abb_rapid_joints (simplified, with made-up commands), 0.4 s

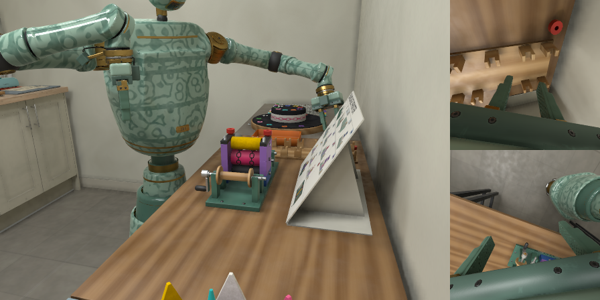R joints 99 76 -76 128 -125 126 -56, 363 -330 260, 0 0 -100, -90 43 0, 110. L joints 52 73 -53 94 102 -68 -42, 522 426 106, 39 -21 -90, 91 26 33, 42. Torso joints 320. Base. Camera 1169 -742 424, -69 65 -30, 69 72 -3
T_ROB_R: MoveAbsJ [98.7,76.3,-76.5,128.4,-125.4,126.2,-55.8], v10, fine, tool0;
T_ROB_R: g_MoveTo 110.0;
T_ROB_L: MoveAbsJ [52.0,72.6,-52.8,94.4,101.5,-68.5,-42.1], v10, fine, tool0;
T_ROB_L: g_MoveTo 41.7;
Set_torso [320.4];
Set_base [0.0,0.0,0.0];

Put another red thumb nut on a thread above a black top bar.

T_ROB_R: MoveAbsJ [98.7,76.2,-76.5,128.4,-125.5,126.3,-55.8], v10, fine, tool0;
T_ROB_L: MoveAbsJ [49.7,70.4,-50.1,72.1,114.7,-62.8,-31.8], v300, fine, tool0;
